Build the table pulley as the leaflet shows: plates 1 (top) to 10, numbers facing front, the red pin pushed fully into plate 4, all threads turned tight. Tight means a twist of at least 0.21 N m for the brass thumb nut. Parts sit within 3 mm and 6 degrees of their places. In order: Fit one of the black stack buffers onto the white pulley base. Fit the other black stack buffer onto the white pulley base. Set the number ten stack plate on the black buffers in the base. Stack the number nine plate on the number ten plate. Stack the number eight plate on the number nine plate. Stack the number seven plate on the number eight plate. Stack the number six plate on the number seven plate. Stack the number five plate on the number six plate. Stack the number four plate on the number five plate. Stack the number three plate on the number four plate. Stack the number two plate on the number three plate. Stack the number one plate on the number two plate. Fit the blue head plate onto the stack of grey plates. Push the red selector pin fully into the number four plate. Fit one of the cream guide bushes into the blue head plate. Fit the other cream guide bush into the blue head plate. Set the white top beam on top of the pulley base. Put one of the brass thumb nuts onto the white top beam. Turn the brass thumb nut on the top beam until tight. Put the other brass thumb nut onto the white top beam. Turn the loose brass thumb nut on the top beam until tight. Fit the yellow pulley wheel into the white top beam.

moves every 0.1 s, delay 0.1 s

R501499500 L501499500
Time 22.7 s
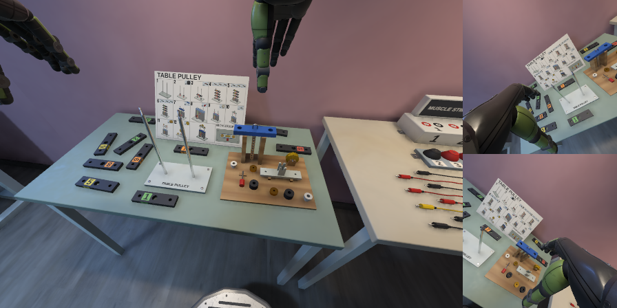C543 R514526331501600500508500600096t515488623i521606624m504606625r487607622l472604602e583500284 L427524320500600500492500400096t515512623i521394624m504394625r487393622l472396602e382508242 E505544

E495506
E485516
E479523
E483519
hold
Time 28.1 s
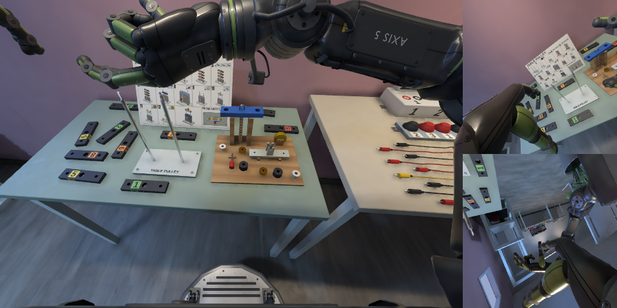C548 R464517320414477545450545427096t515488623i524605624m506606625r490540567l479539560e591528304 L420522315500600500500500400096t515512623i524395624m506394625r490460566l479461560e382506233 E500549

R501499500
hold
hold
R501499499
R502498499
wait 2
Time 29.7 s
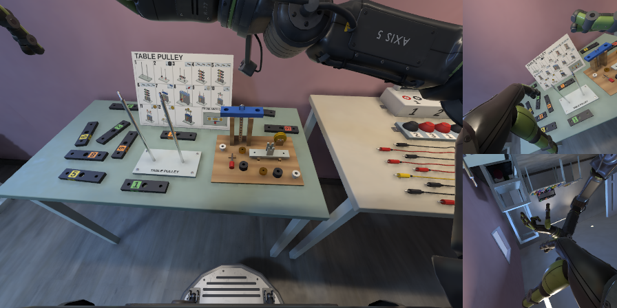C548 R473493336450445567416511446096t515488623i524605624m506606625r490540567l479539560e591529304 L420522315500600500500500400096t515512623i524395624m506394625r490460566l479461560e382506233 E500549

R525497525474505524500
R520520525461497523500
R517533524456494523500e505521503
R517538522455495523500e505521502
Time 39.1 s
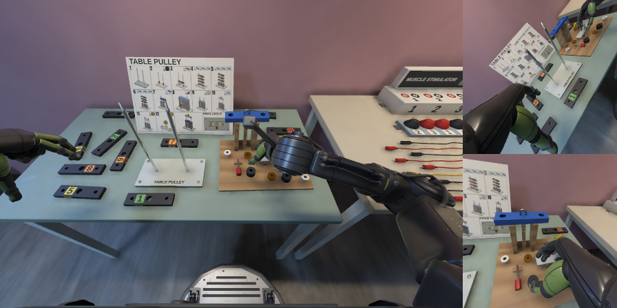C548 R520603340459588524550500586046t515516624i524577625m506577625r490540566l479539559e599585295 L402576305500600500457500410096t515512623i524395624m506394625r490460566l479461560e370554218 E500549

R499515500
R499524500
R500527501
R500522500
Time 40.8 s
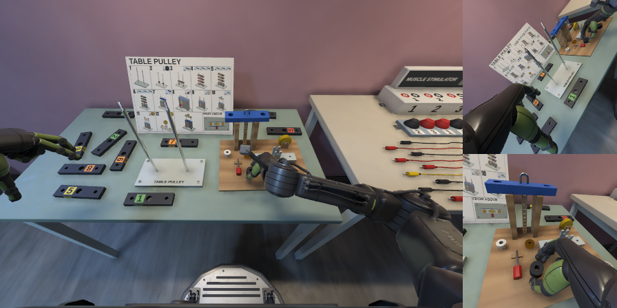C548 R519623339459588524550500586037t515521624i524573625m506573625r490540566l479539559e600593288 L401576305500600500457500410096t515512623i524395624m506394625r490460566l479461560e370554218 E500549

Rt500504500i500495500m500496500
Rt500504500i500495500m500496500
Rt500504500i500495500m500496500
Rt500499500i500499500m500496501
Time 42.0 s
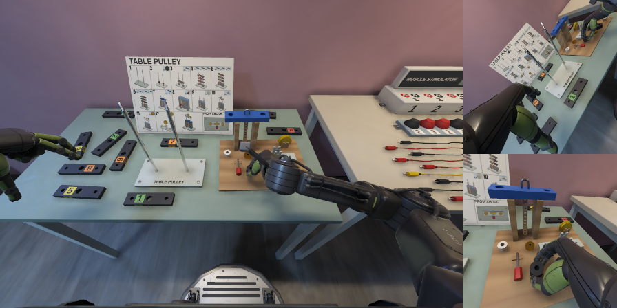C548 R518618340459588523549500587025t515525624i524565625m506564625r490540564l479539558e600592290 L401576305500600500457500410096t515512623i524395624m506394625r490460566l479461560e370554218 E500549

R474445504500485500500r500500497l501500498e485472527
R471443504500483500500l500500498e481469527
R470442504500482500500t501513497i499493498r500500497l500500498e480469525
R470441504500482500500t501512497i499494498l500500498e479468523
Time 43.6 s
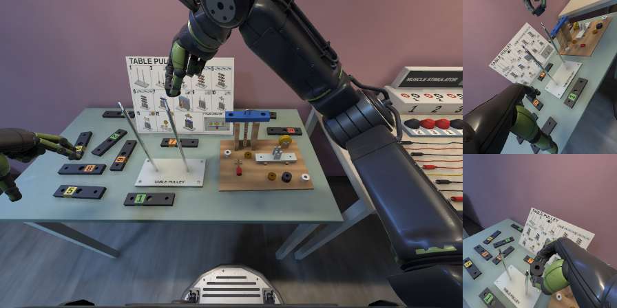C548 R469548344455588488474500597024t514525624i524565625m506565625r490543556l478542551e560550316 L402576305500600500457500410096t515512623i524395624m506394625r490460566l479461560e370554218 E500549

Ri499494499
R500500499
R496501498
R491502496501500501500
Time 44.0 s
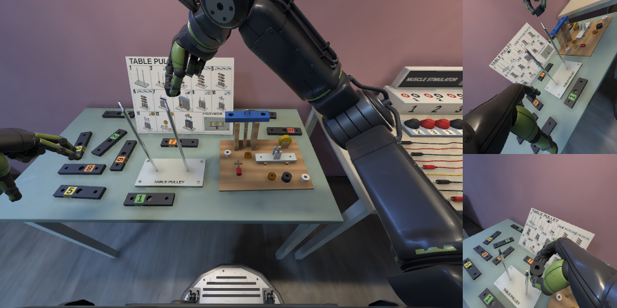C548 R468548344455588488474500597025t514525624i523565626m506565625r490543556l478542551e559550316 L402576305500600500457500410096t515512623i524395624m506394625r490460566l479461560e370554218 E500549

R488505495
R488508496501500501500
R493513497
R499516499
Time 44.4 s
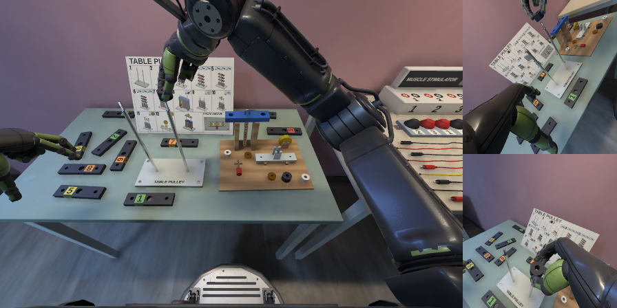C548 R463551342454588489474498597025t514525624i523565626m506565625r490543556l478542551e556552316 L402576305500600500457500410096t515512623i524395624m506394625r490460566l479461560e370554218 E500549

R502513500
R502510500
R501505499
R501501499
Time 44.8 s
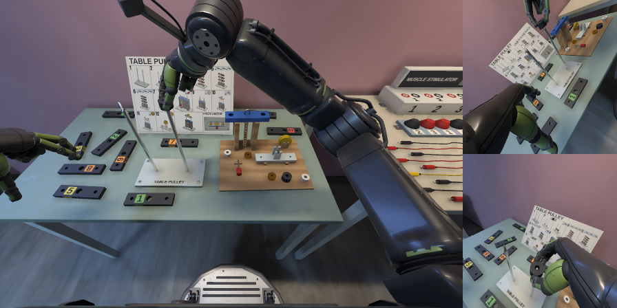C548 R463557342453588489474498597025t514525624i523565626m506565625r490543556l478542551e557556316 L402576305500600500457500410096t515512623i524395624m506394625r490460566l479461560e370554218 E500549

hold
hold
R501500499500500501500
R502500499501500502500
R502501499501500502500
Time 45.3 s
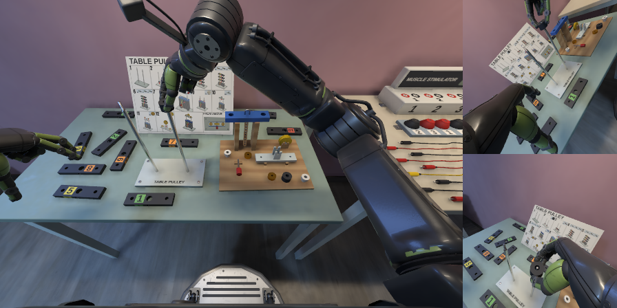C548 R463557342453587489474498597025t514525624i523565626m506565625r490543556l478542551e558557316 L402576305500600500457500410096t515512623i524395624m506394625r490460566l479461560e370554218 E500549

R501502500e503499500
R501503500e502499500
R501502499
R501502499
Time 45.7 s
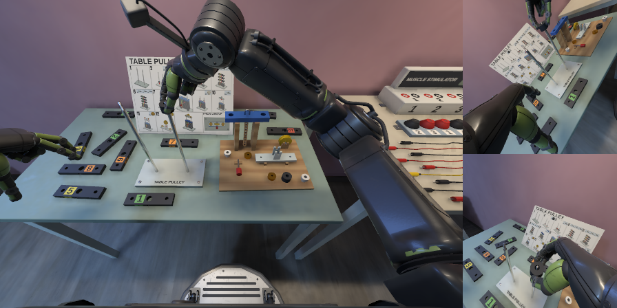C548 R463558342452587490474497597025t514525624i523565626m506565625r490543556l478542551e559557316 L402576305500600500457500410096t515512623i524395624m506394625r490460566l479461560e370554218 E500549

hold
hold
hold
R501504500
R501512499
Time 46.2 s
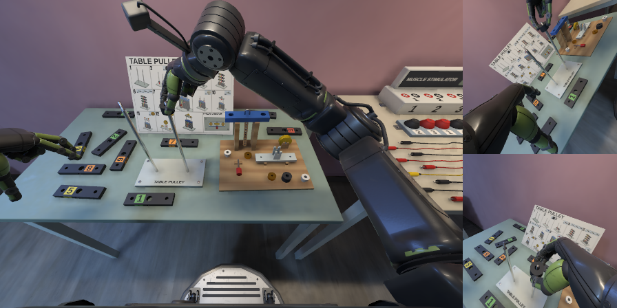C548 R463559342452587490474497597025t514525624i523565626m506565625r490543556l478542551e559557316 L402576305500600500457500410096t515512623i524395624m506394625r490460566l479461560e370554218 E500549

R501524499
R501533500
R501539500
R501542500
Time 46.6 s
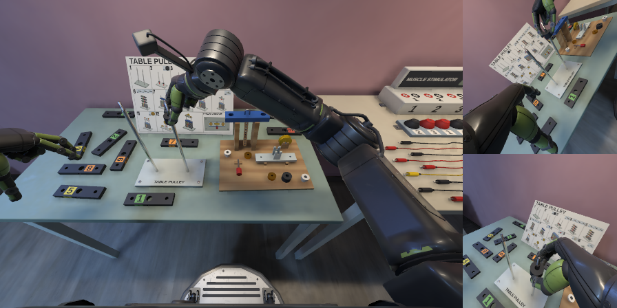C548 R463568342452587490474497597025t514525624i523565626m506565625r490543556l478542551e561564315 L402576305500600500457500410096t515512623i524395624m506394625r490460566l479461560e370554218 E500549

R501542500
R501543500e507523493
R501543499
R501542499
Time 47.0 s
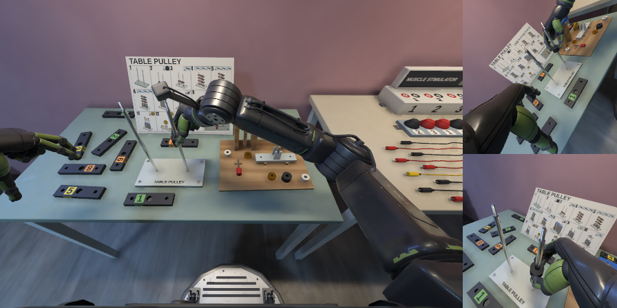C548 R463590342452587490474497597025t514525624i523565626m506565625r490543556l478542551e565578311 L402576305500600500457500410096t515512623i524395624m506394625r490460566l479461560e370554218 E500549

R501543499
R501543500t501511498i499493498m500495499
R502541500
R502538500e502517491
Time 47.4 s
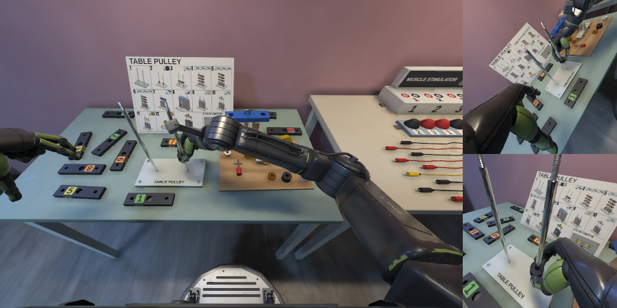C548 R463608342451587490474497597025t514525624i523565625m506565625r490543556l478542551e567589306 L402576305500600500457500410096t515512623i524395624m506394625r490460566l479461560e370554218 E500549

R501532500e501512493
R501524500
R501515500
R501507500
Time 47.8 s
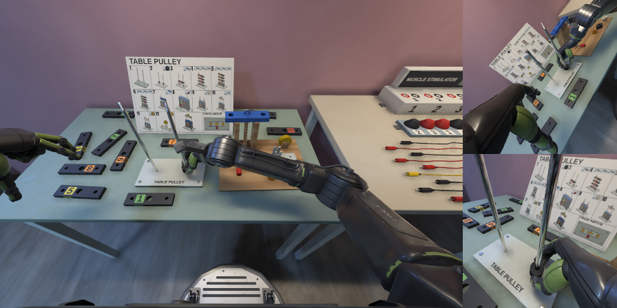C548 R463622342451587490474497597025t514525624i523565625m506564626r490543556l478542551e567593303 L402576305500600500457500410096t515512623i524395624m506394625r490460566l479461560e370554218 E500549

hold
Rt501514497i499492498m500495498
Rt501516496i499492497
Rt502517496i499491497m500493497
Rt501513497i499493498m500495498
Rt500504500i500498500m500498500
Rt500499500i500501500m500501500
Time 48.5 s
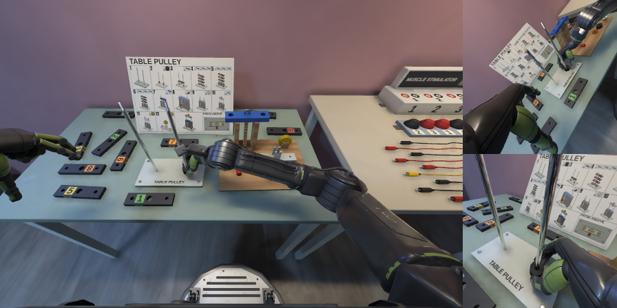C548 R463622342451587490474496597025t515524624i524565625m507564625r490543556l478542551e567593303 L402576305500600500457500410096t515512623i524395624m506394625r490460566l479461560e370554218 E500549

Rt500497500i500503500m500503500
Rt500495500i499505500m500506500
Rt500491500i500512500m500514500r500498504l500498504
Rt500493500i500509500m499515501l500499503
Rt500498500m499514501r500498507l501498506
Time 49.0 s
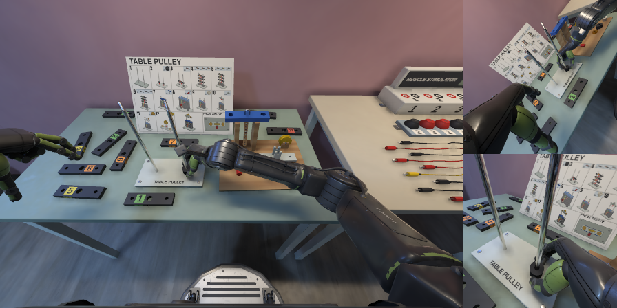C548 R463622342451587490474497597040t515517624i524573625m507572625r490542558l478540553e567593303 L402576305500600500457500410096t515512623i524395624m506394625r490460566l479461560e370554218 E500549

Rr500499504
Rr500500504l500500503
Rr500500502l500500502
Rm500501500r500500502l500500502
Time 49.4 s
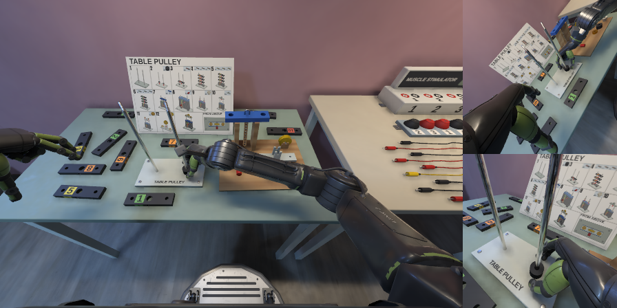C548 R463622342451587490474496597047t515517624i524576625m506581625r490541564l478539558e567593303 L402576305500600500457500410096t515512623i524395624m506394625r490460566l479461560e370554218 E500549

Rm500500501r500500502
hold
Rm500499501r500499501
R501499500m500498501
R505492500
R511482501t500499500i500501500m500498500
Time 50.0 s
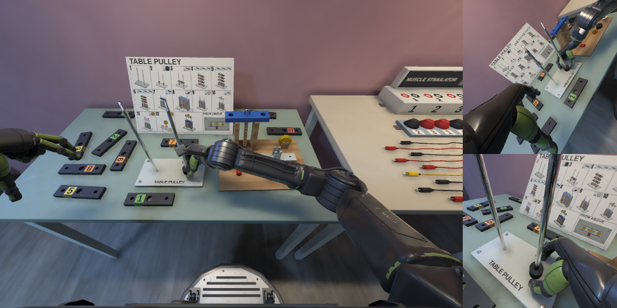C548 R463622342451587490474497597046t515517624i524576625m506580626r490540566l478539559e567593303 L402576305500600500457500410096t515512623i524395624m506394625r490460566l479461560e370554218 E500549

R520465501
R529452500500501500500m500499499
R535445495e528471507
R538444490499501500500
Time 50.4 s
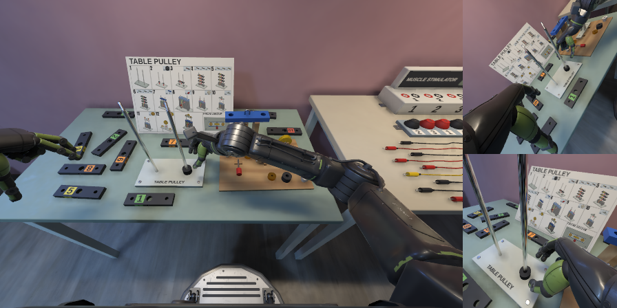C548 R473606342451587491475496597046t515516624i524577625m506578625r490540566l478539559e574588305 L402576305500600500457500410096t515512623i524395624m506394625r490460566l479461560e370554218 E500549

R539444488499502499500
R539445487500502499500
R539445487500502500500
R539444486499502500500
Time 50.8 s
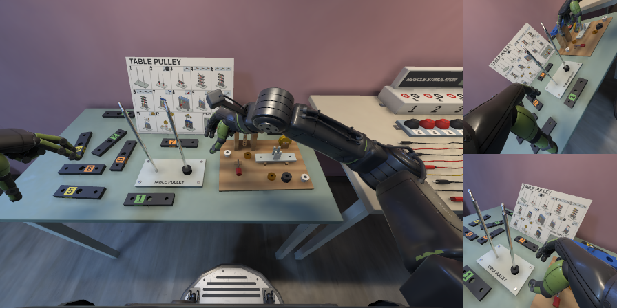C548 R491580337451587493479497598046t515516624i524577625m506577625r490540566l478539559e590573306 L402576305500600500457500410096t515512623i524395624m506394625r490460566l479461560e370554217 E500549

R539445486e525465495
R541447486499501499500e526466492
R546454485499498499500
R551465483499495500500
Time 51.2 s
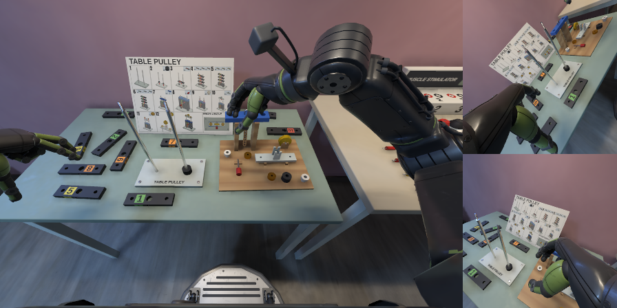C548 R509558331452588492479498598046t515516624i524577625m506577625r490540566l478539559e601560302 L402576305500600500457500410096t515512623i524395624m506394625r490460566l479461560e370554218 E500549

R557480482499492500500
R562494481500489499500
R564506482500488499500
R564513484499488500500
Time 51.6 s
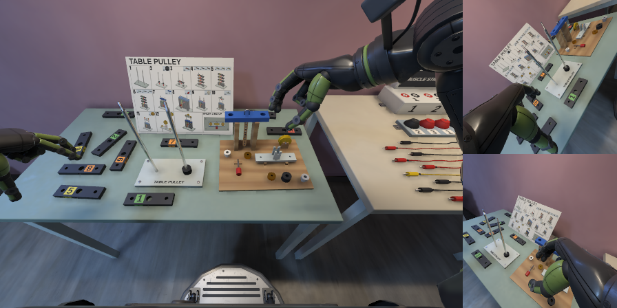C548 R534554323455588485466498594046t515516624i524577625m506577625r490540566l478539559e620561283 L401576305500600500457500410096t515512623i524395624m506394625r490460566l479461560e370554218 E500549

R564516485499488500500
R564517485499488499500
R563517484500488498500
R563517484500488499500
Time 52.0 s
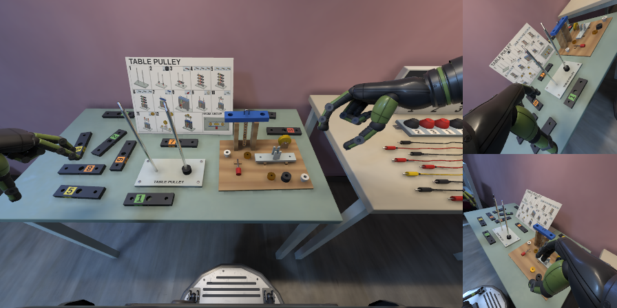C548 R562562316458588477450499587046t515516624i524577625m506577625r490540566l478539559e633560254 L401576305500600500457500410096t515512623i524395624m506394625r490460566l479461560e369554218 E500549

R563517485500488499500
R562517485500488499500e501451454
R560516485500488498500e497468472
R556515487500489499500
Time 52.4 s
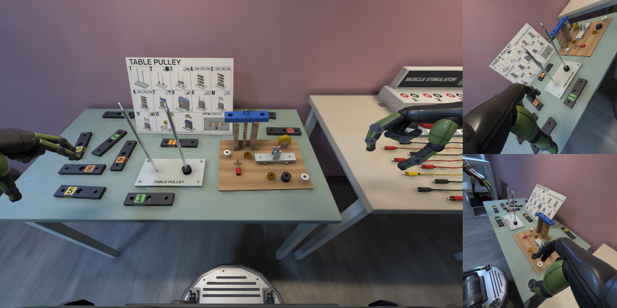C548 R589569309463588471436499577046t515516624i524577625m506577625r490540566l478539559e635541233 L401576305500600500457500410096t515512623i524395624m506394625r490460566l479461560e369554218 E500549

R543513490499492499500
R527508494500495499500
R512504497500497499500
hold
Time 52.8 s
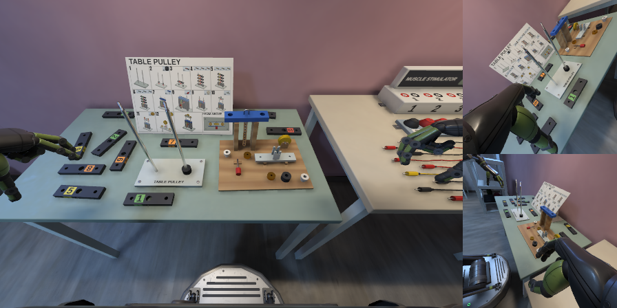C548 R602573305466588468430499572046t515516624i524577625m506577625r490540566l478539559e634539231 L401575305500600500457500410096t515512623i524395624m506394625r490460566l479461560e369554218 E500549

hold
hold
R500500501
hold
B501503500
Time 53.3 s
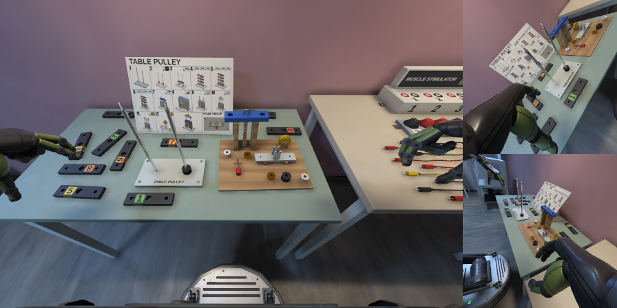C548 R602573305466588468430500571046t515516624i524577625m506577625r490540566l478539559e634540232 L401576305500600500457500410096t515512623i524395624m506394625r490460566l479461560e369554218 E500549

B502513500
B504527501
B507541501
B509551501
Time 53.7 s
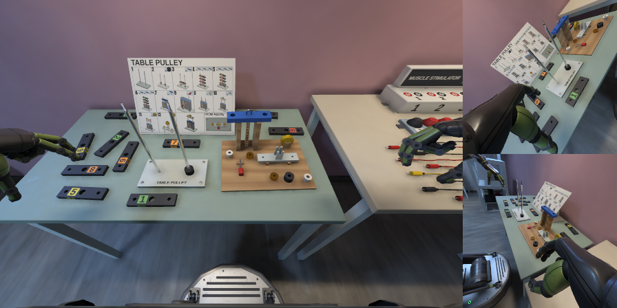C548 R601573305466588468430499572046t515516624i524577625m506577625r490540566l478539559e629540233 L400575305499600500457500410096t515512623i524395624m506394625r490460566l479461560e365554218 E500549

B510558501
B510560501
B510559501
B509554501
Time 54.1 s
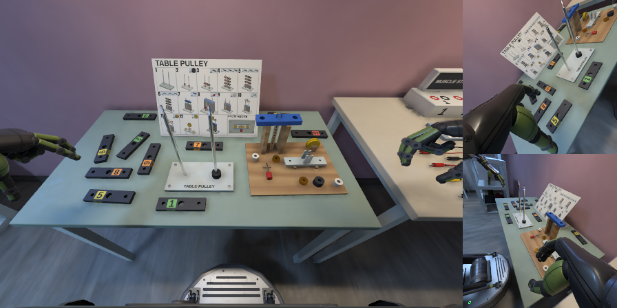C548 R602573305467588467430500571046t515516624i524577625m506577625r490540566l478539559e634540232 L401576305500600500457500410096t515512623i524395624m506394625r490460566l479461560e369554218 E500549

B507547501
B506537500
B504523500
B502509500
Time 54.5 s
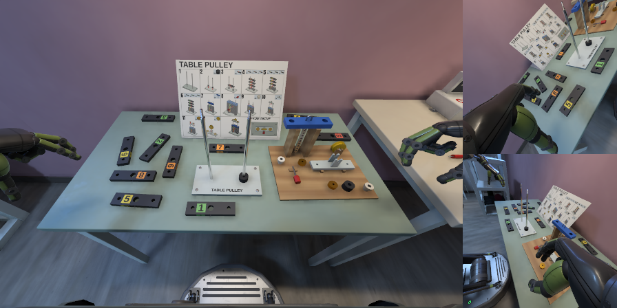C548 R603572305467589467430500571046t515516624i524577625m506577625r490540566l478539559e635540231 L402576305500600500457500410096t515512623i524395624m506394625r490460566l479461560e371554218 E500549

hold
hold
hold
hold
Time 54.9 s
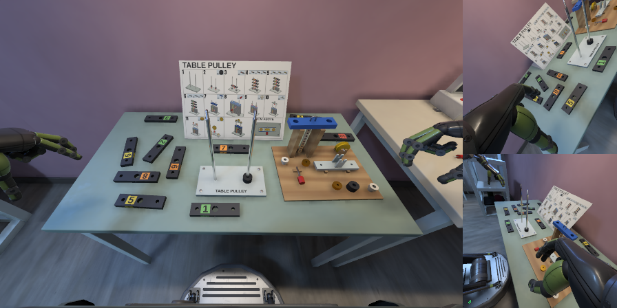C548 R603573305466588467430500572046t515516624i524577625m506577625r490540566l478539559e634540232 L402575305500600500457500410096t515512623i524395624m506394625r490460566l479461560e369554218 E500549

hold
hold
hold
hold
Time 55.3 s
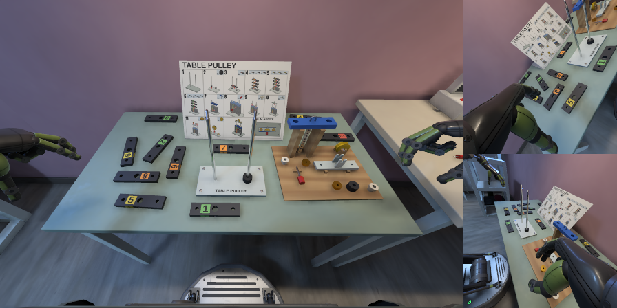C548 R602573305467588468430500571046t515516624i524577625m506577625r490540566l478539559e634540232 L401576305500600500457500410096t515512623i524395624m506394625r490460566l479461560e369554218 E500549

R500506505
R500514510
R500528517
R501539524
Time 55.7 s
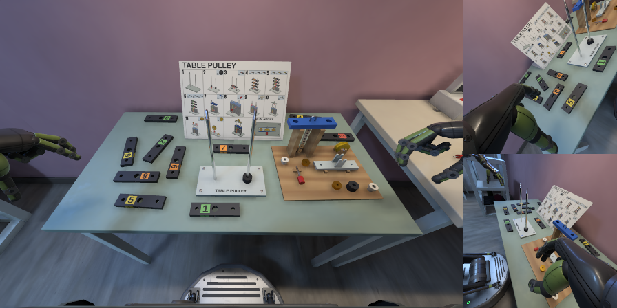C548 R602577308466588468430500571046t515516624i524577625m506577625r490540566l478539559e635544235 L401576305500600500457500410096t515512623i524395624m506394625r490460566l479461560e369554218 E500549

R501547529
R500550531
R500549529
R500546525
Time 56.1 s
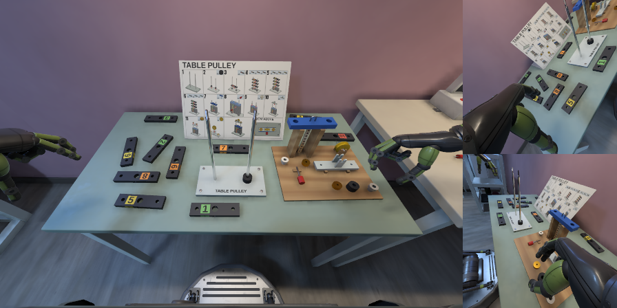C548 R602598319466588467430500571046t515516624i524577625m506577625r490540566l478539559e634560247 L401576305500600500457500410096t515512623i524395624m506394625r490460566l479461560e369554218 E500549

R500539517
R500532510
R501521504
R501512501
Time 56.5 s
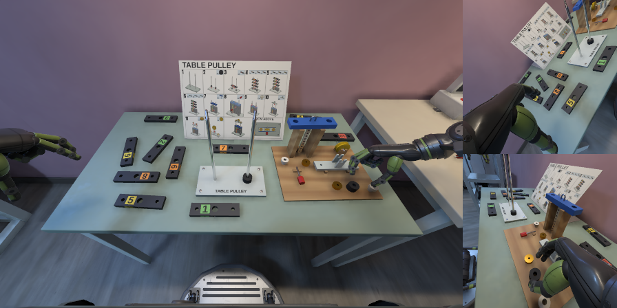C548 R602614326466588467430500571046t515516624i524577625m506577625r490540566l478539559e632568252 L401576305500600500457500410096t515512623i524395624m506394625r490460566l479461560e369554218 E500549

hold
R499501500
hold
hold
